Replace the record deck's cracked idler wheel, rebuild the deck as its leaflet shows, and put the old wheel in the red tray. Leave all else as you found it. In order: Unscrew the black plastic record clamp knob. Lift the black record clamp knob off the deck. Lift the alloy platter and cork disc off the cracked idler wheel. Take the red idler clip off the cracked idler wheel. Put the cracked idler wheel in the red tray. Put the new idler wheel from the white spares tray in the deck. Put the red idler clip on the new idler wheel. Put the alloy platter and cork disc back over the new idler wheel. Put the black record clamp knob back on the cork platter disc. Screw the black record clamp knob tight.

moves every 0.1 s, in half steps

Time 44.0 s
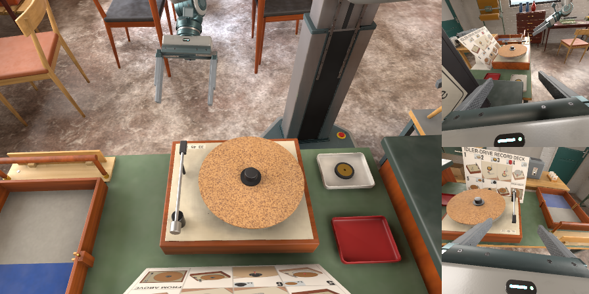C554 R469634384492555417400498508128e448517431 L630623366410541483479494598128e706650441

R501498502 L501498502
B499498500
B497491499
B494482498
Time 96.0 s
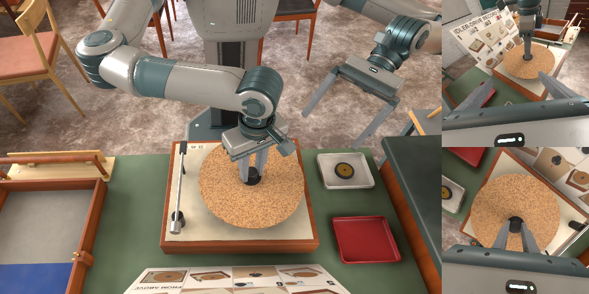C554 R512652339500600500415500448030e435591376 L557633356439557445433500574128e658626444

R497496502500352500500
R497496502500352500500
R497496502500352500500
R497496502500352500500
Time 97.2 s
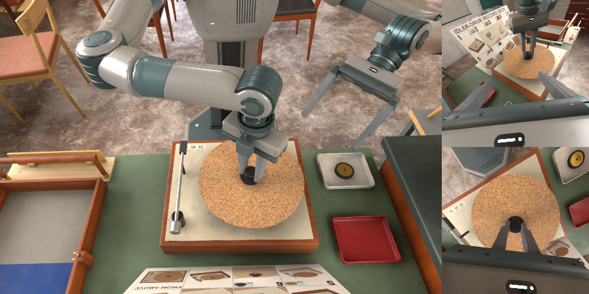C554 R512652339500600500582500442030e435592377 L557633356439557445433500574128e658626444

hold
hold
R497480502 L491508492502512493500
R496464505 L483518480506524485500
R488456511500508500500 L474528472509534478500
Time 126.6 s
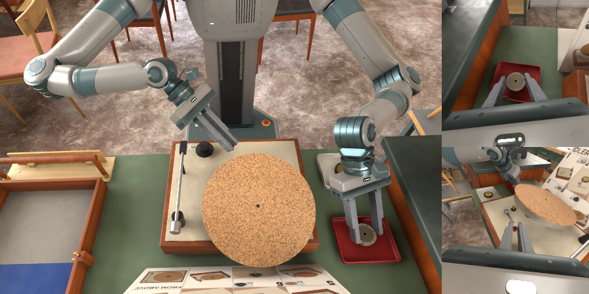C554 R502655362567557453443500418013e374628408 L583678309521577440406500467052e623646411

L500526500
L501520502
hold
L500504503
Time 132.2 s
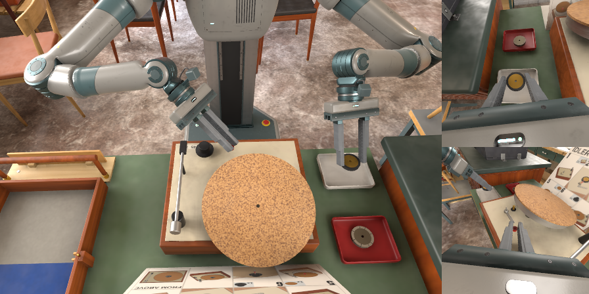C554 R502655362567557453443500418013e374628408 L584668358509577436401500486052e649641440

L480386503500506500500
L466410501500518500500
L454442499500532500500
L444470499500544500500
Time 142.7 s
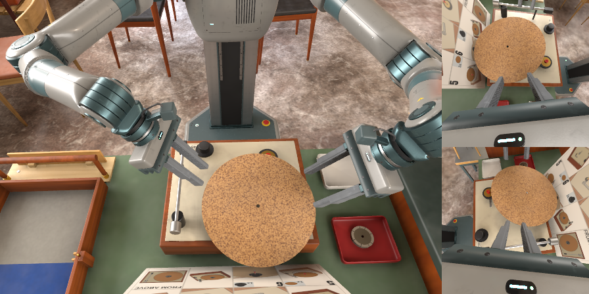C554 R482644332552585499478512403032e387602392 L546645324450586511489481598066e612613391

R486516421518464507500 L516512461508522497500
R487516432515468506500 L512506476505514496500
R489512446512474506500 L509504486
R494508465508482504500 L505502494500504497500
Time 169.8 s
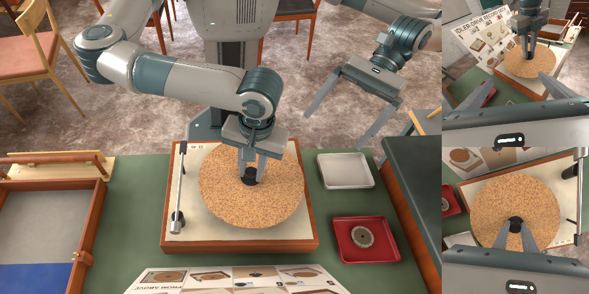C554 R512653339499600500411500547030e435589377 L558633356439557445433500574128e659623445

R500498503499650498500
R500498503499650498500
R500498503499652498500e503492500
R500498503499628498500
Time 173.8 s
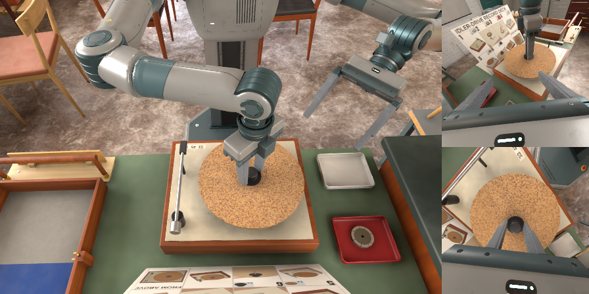C554 R512653339500600500574500568044e435592377 L558633356439557445433500574128e659623445

R500498503
hold
R498498501
hold
R497498502500500500460
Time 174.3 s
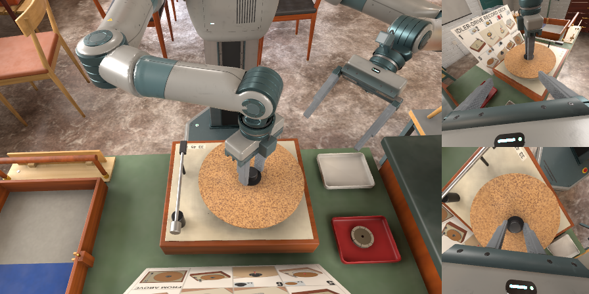C554 R512653339500600500572500569044e435591377 L558633356439557445433500574128e659623445

R497498502500500500460
R498498501500500500460
R498498501500500500490
R500498503500526500490
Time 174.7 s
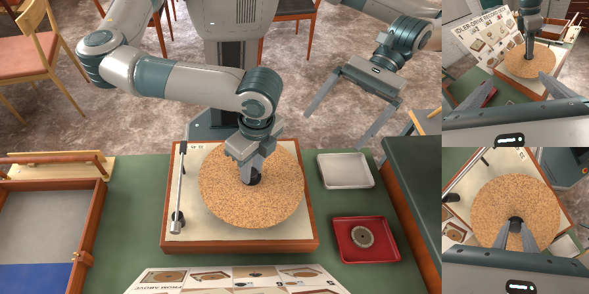C554 R512653339500600500573500569030e435591376 L558633356439557445433500574128e659623445

R500498503500570500490
R498498501500612500500
R498498501500636500500
R498498501500646500500
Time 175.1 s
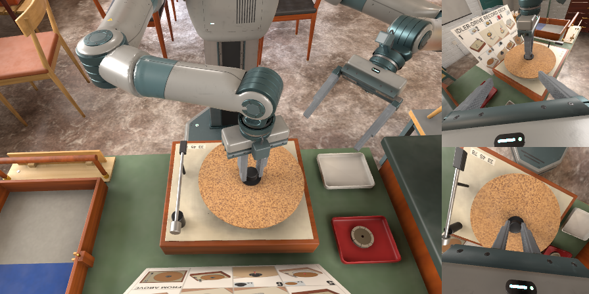C554 R512653339500600500598500518030e436591377 L558633356439557445433500574128e659623445

R498498501499650498500
R498498501499652498500
R498498501500652500500
R498498501500652500500
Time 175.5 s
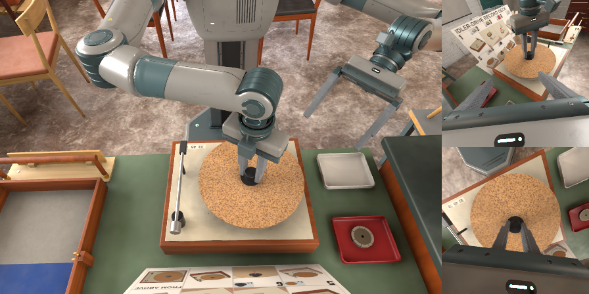C554 R512653339500600500579500439030e435591377 L558633356439557445433500574128e659623445

R498498501500652500500
R497498502500652500500e503490500
R497498502500652500500
R497498502500652500500
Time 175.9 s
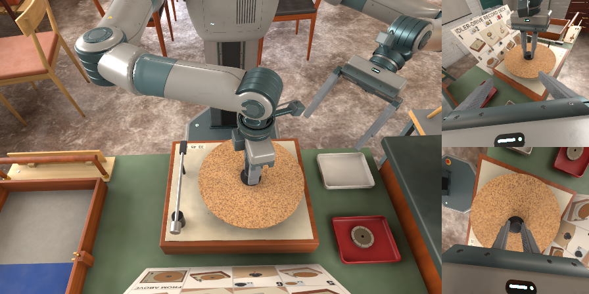C554 R512653339500600500508500400030e435590377 L558633356439557445433500574128e659623445

R497498502500650500500
R497498502500650500500
R497498502500652500500
R497498502500652500500
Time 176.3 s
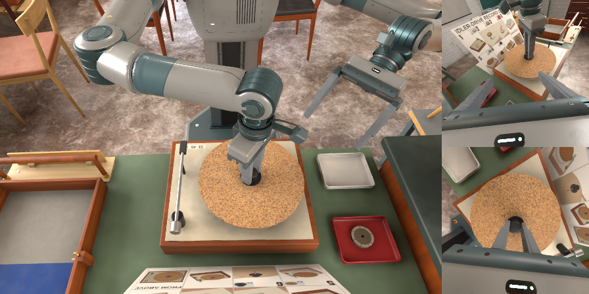C554 R512653339500600500432500427030e435589377 L558633356439557445433500574128e659623445

R497498502500652500500
R497498502500652500500
R497498502500652500500
R498498504500652500500
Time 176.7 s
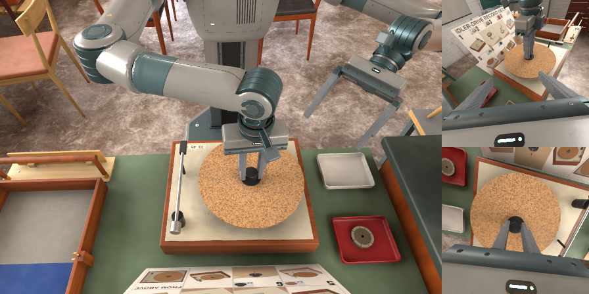C554 R512653339500600500400500501030e435588377 L558633356439557445433500574128e659623445

R498498504500652500500
R498498504500652500500
R498498504500650500500
R498498504500650500500
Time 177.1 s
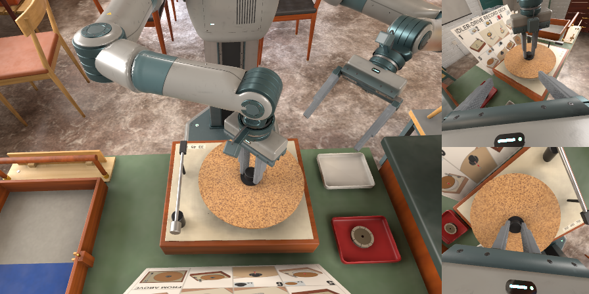C554 R512653339500600500434500575030e435588377 L558633356439557445433500574128e659623445

R497498502500650500500
R497498502500628500500
R497498502500584500500
hold
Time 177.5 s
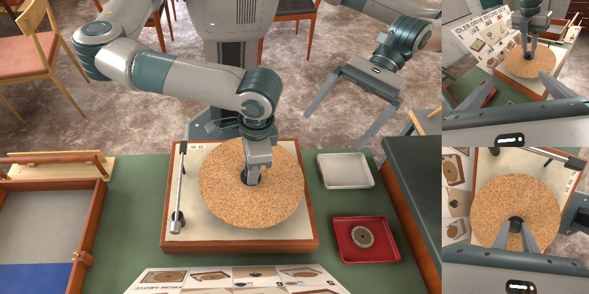C554 R512653339500600500492500600030e435587377 L558633356439557445433500574128e659623445

hold
hold
hold
R498498501500494500514
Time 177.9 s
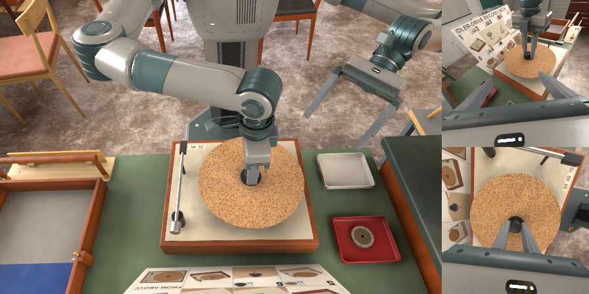C554 R512653339500600500495500600030e435587377 L558633356439557445433500574128e659623445

R498498501500482500500
R500498503500442500500
R500498503500402500500
R500498503500370500500
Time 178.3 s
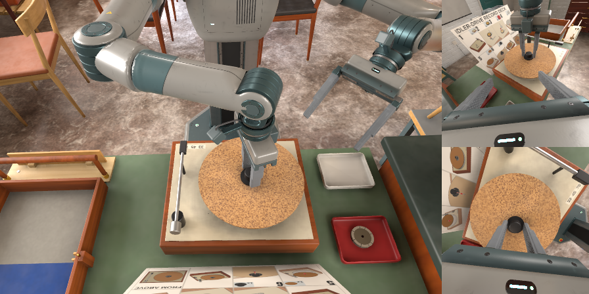C554 R512653339500600500463500593044e435587377 L558633356439557445433500574128e659623445

R498498501500356500500
R497498502500350500500
R497498502499348498500
R497498502499348498500
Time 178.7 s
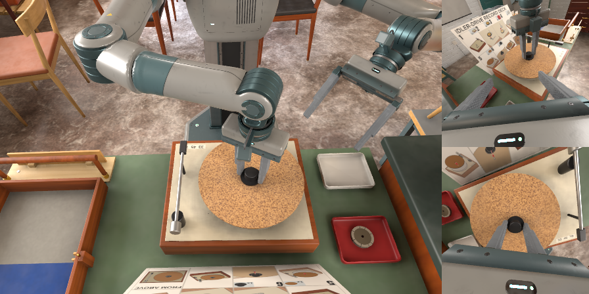C554 R512653339500600500407500536044e435588377 L558633356439557445433500574128e659623445

R498498501499348498500
R498498501500350500500
R500498503500350500500
R500498503500350500500
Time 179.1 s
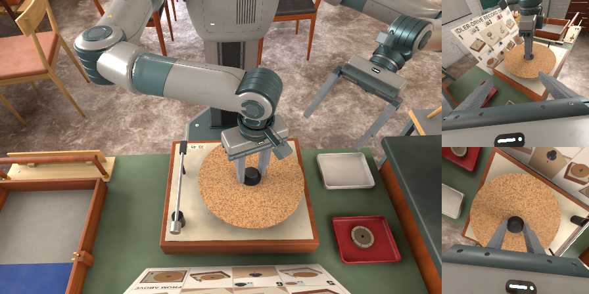C554 R512653339500600500410500456044e435589377 L558633356439557445433500574128e659623445

R498498504500348500500
R497498502500348500500
R497498502499348498500
R498498501499348498500
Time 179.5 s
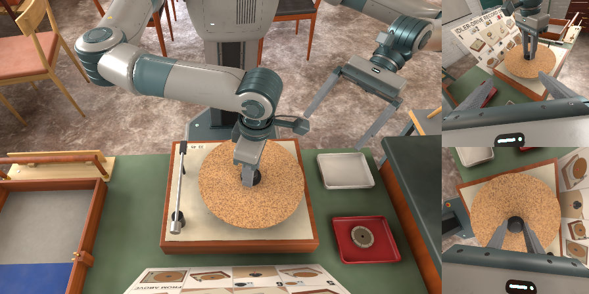C554 R512653339500600500473500404044e435590377 L558633356439557445433500574128e659623445

R498498501499348498500
R498498501500348500500
R497498502500348500500
R497498502500350500500
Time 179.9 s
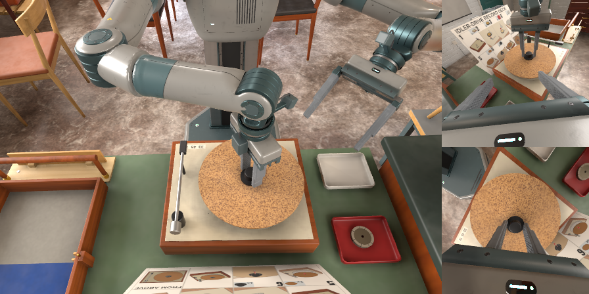C554 R512653339500600500553500415044e435591377 L558633356439557445433500574128e659623445

R497498502500350500500
R498498501500350500500
R500498503500348500500
R500498503500348500500
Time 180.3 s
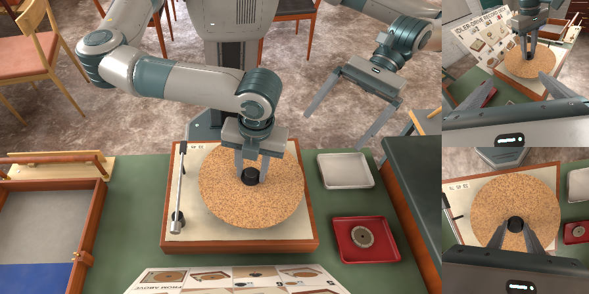C554 R512653339500600500598500482044e435591377 L558633356439557445433500574128e659623445

R500498503499348498500
R497498502499348498500
R497498502499356498500
R497498502498394501500
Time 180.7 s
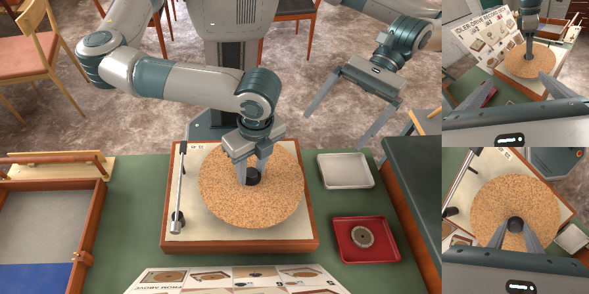C554 R512653339500600500580499560044e435592377 L558633356439557445433500574128e659623445

hold
hold
hold
hold
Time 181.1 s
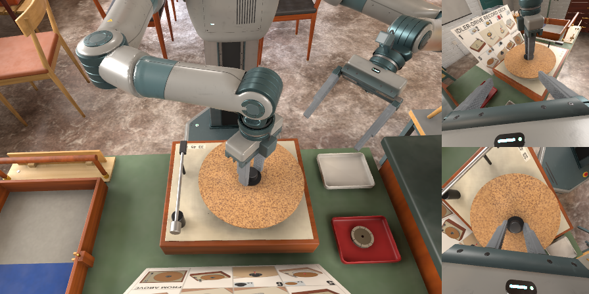C554 R512653339500600500569500572044e435592377 L558633356439557445433500574128e659623445

hold
R498498501500500500460
R498498501500500500460
R498498501500500500469
hold
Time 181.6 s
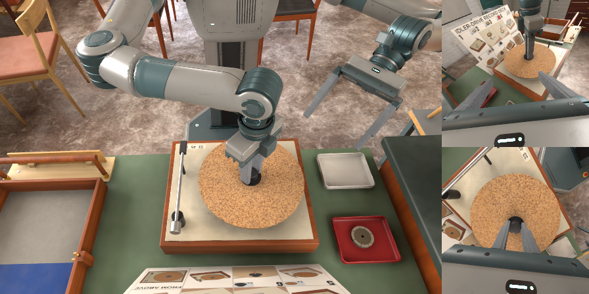C554 R512653339500600500569500572030e435592377 L558633356439557445433500574128e659623445

R498498501500524500500
R498498501500568500500
R498498501500612500500
R498498501499638498500
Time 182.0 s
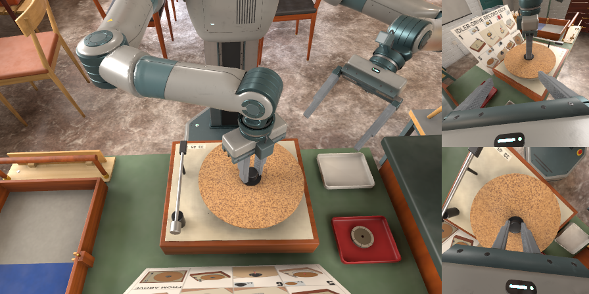C554 R512653339500600500591500542030e435592377 L558633356439557445433500574128e659623445

R498498501499648498500
R498498501499650498500
R498498501499652498500
R498498501499652498500
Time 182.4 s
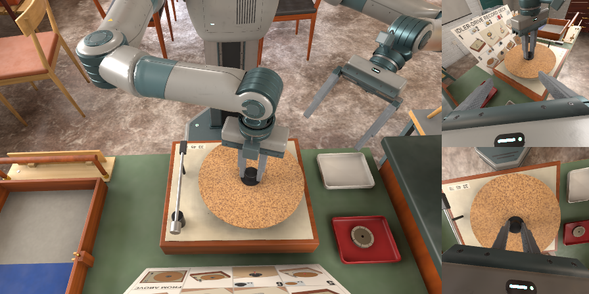C554 R512653339500600500592500462030e435592377 L558633356439557445433500574128e659623445

R498498501500652500500e503496500
R498498501500652500500
R498498501500652500500
R497498502500652500500
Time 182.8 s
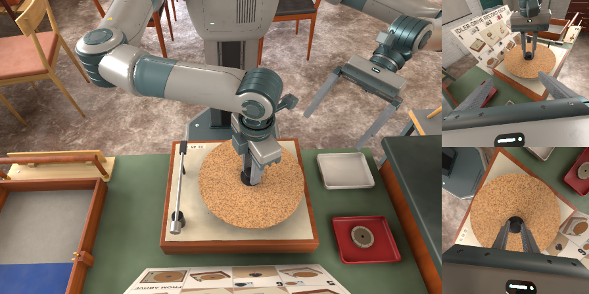C554 R512653339500600500534500406030e435591377 L558632356439557445433500574128e659623445

R497498502500650500500
R497498502500650500500
R497498502500652500500
R497498502500652500500
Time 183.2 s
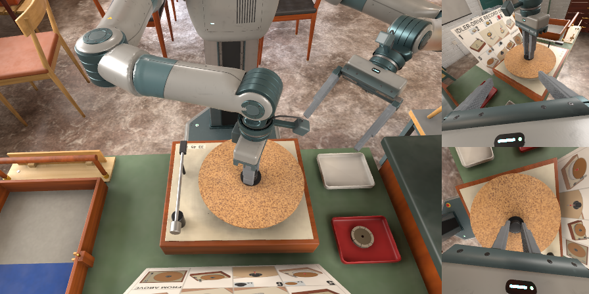C554 R512653339500600500453500412030e435590377 L558633356439557445433500574128e659623445

R497498502500652500500
R497498502500652500500
R497498502500652500500
R497498502500652500500
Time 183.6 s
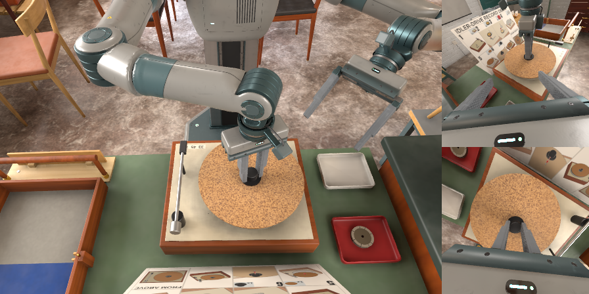C554 R512653339500600500403500476030e435590377 L558633356439557445433500574128e659623445

R498498504500652500500e507492500
R498498504500652500500
R498498504500650500500
R498498504500650500500
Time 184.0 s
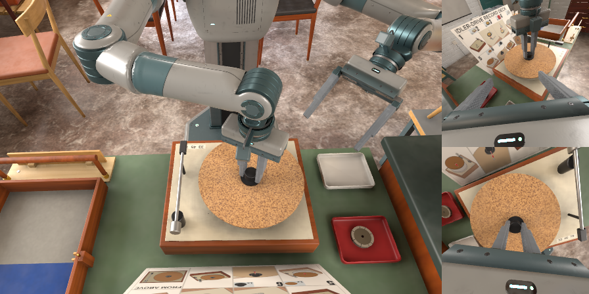C554 R512653339500600500417500555030e435589377 L558633356439557445433500574128e659624445

R498498504500652500500
R498498504500652500500
R500498503500626500500
R500498503500582500500
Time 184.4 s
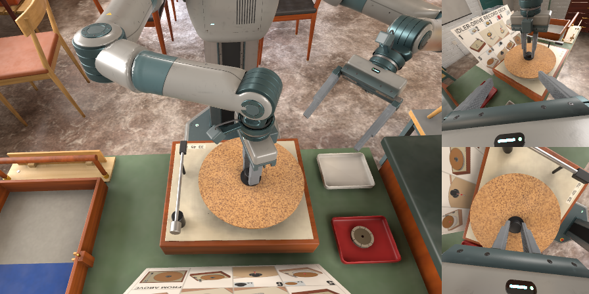C554 R512653339500600500479500598030e435588377 L558633356439557445433500574128e659624445

hold
hold
hold
hold
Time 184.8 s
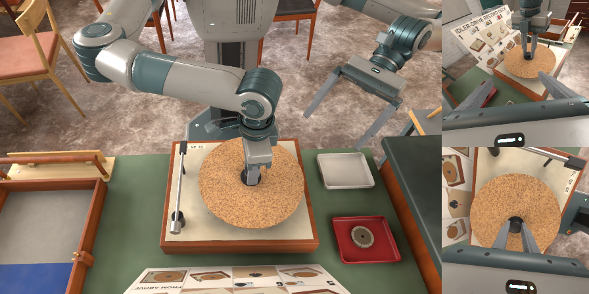C554 R512653339500600500490500599030e435588377 L558633356439557445433500574128e659624445

R500498503500494500514
R500498503500482500500
R498498501500444500500
R496498501500402500500
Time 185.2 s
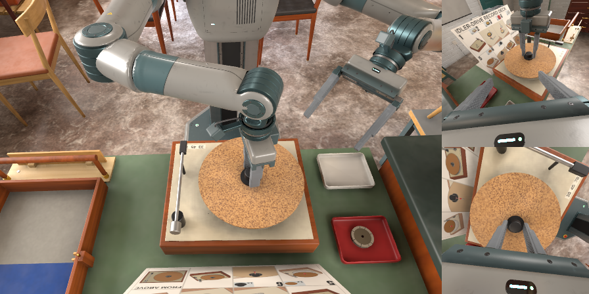C554 R512653339500600500474500597044e435588377 L558633356439557445433500574128e659624445

R496498501500370500500
R497498502500356500500
R497498502500352500500
R500498503500350500500
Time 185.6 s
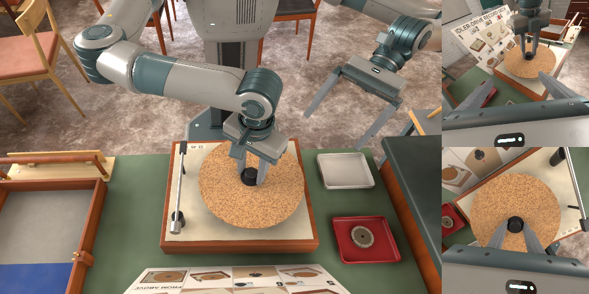C554 R512653339500600500414500551044e435589377 L558633356439557445433500574128e659624445

R500498503500350500500
R500498503499350498500
R498498501499350498500
R497498502500348500500
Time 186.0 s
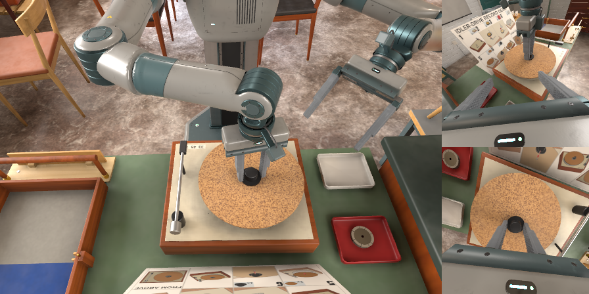C554 R512653339500600500404500471044e435590377 L558633356439557445433500574128e659624445

R497498502500348500500
R498498501500348500500
R498498501500350500500
R498498501500350500500
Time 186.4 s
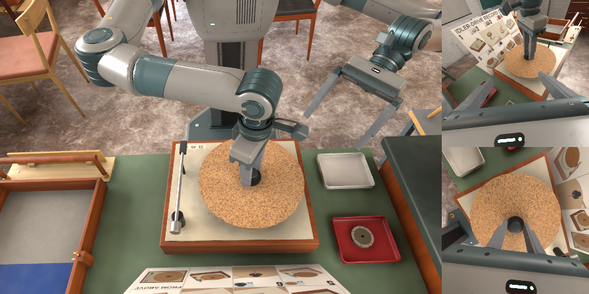C554 R512653339500600500457500410044e435590377 L558633356439557445433500574128e659624445

R497498502500350500500
R497498502499350498500
R497498502499350498500
R498498501500350500500
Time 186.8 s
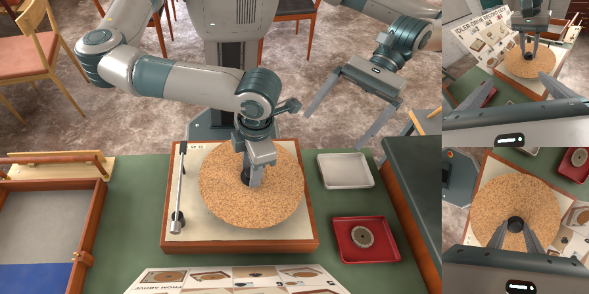C554 R512653339500600500538500407044e435591377 L558633356439557445433500574128e659624445

R500498503500348500500
R500498503500348500500
R500498503500348500500
R497498502500350500500
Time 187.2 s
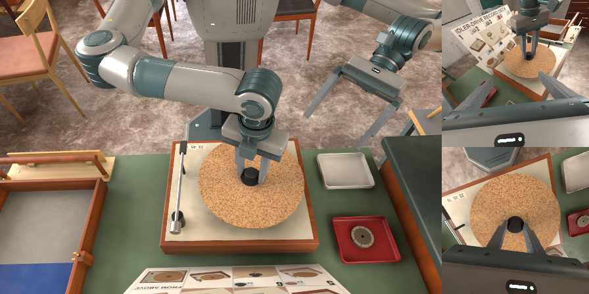C554 R512653339500600500594500466044e435592377 L558633356439557445433500574128e659624445

R497498502500350500500
R497498502500350500500
R498498501499350498500
R498498501499356498500
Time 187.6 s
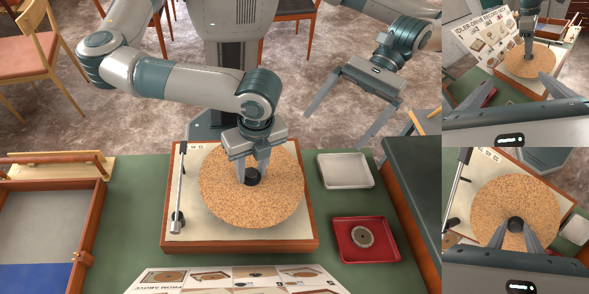C554 R512653339500600500589500546044e435592377 L558633356439557445433500574128e659624445

R498498501497396500500
R498498501498440501500
hold
hold
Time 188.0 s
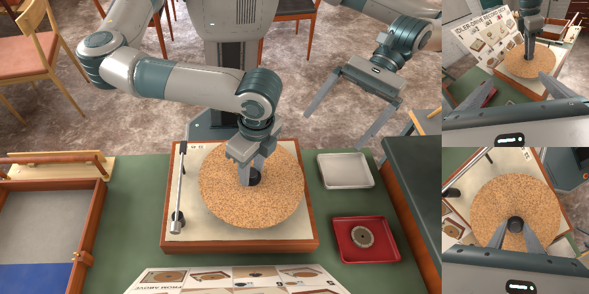C554 R512653339500600500567500574044e435592377 L558633356439557445433500574128e659624445

hold
hold
R498498504500500500460
R498498504500500500460
R498498504500500500467
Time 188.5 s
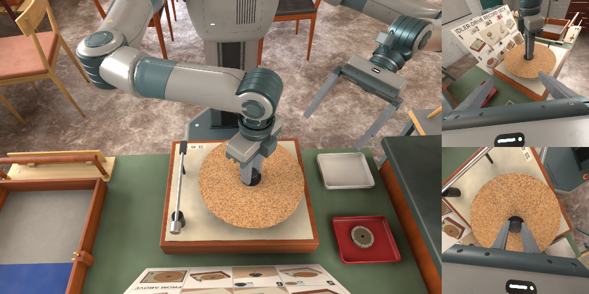C554 R512653339500600500567500574031e435592376 L558633356439557445433500574128e659624445

hold
R497498502500524500500
R497498502500568500500
R497498502500608500500
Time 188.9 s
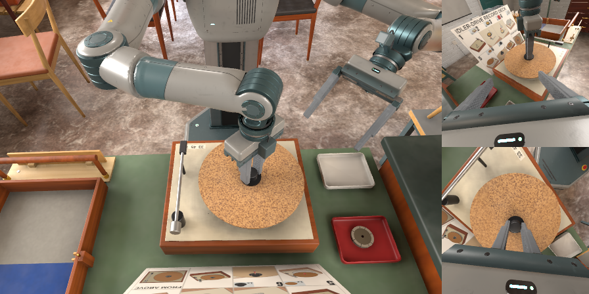C554 R512653339500600500580500560030e435592376 L558633356439557445433500574128e659624445

R497498502500634500500
R497498502500642500500
R497498502500646500500
R498498504500646500500e503492500
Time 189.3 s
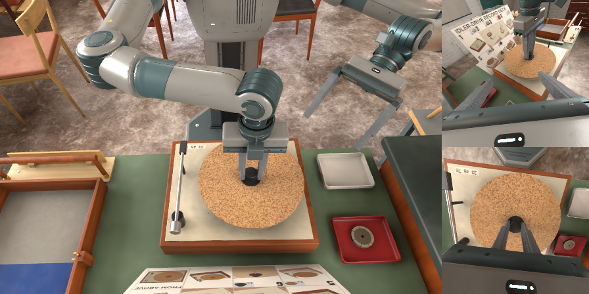C554 R512653339500600500599500487030e435592377 L558633356439557445433500574128e659624445

R498498504500646500500
R498498504500646500500
R498498504500646500500
R498498504500648500500
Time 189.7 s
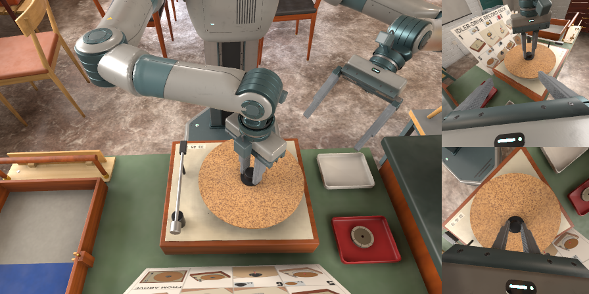C554 R512653339500600500560500420030e435590377 L558633356439557445433500574128e659623445

R498498504500648500500
R498498504500648500500
R498498504500646500500
R498498504500646500500
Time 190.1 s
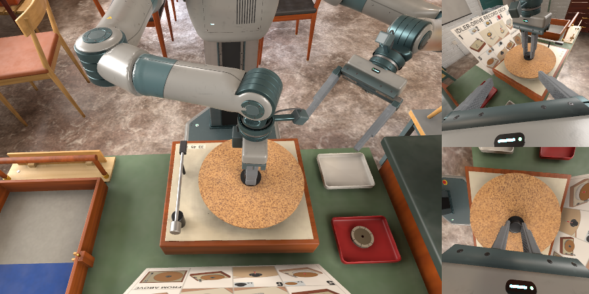C554 R512653339500600500483500401030e435590377 L558633356439557445433500574128e659623445

R498498501500646500500
R498498501500646500500
R498498501500648500500
R498498501500648500500
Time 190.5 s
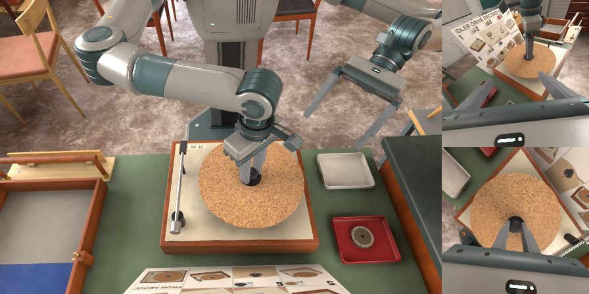C554 R512653339500600500417500444030e435590377 L558633356439557445433500574128e659623445

R497498502500648500500
R497498502500646500500
R497498502500646500500
R497498502500630500500
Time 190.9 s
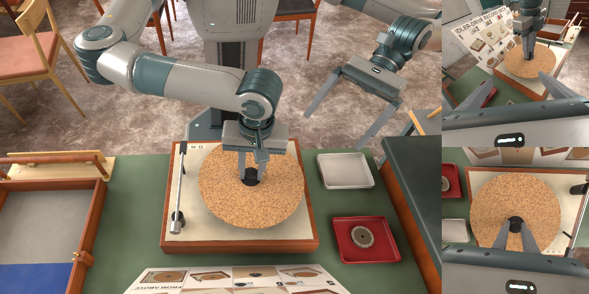C554 R512653339500600500402500521030e435589377 L558633356439557445433500574128e659623445

R497498502500602500500
R497498502500574500500
R497498502500556500500
R497498502500548500500
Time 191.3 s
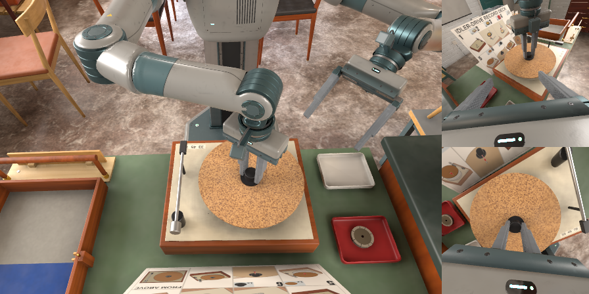C554 R512653339500600500420500560030e435589377 L558633356439557445433500574128e659623445

R497498502500546500500
R497498502500540500500
hold
hold
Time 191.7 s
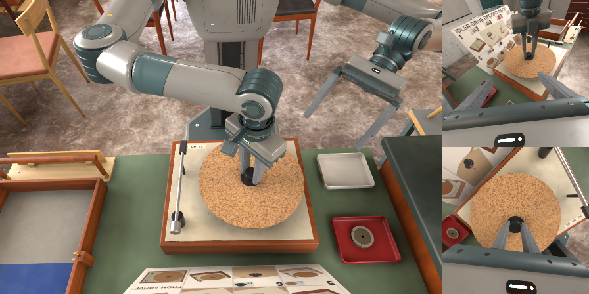C554 R512653339500600500433500574030e435588377 L558633356439557445433500574128e659623445

hold
hold
hold
R497498502500502500539
hold
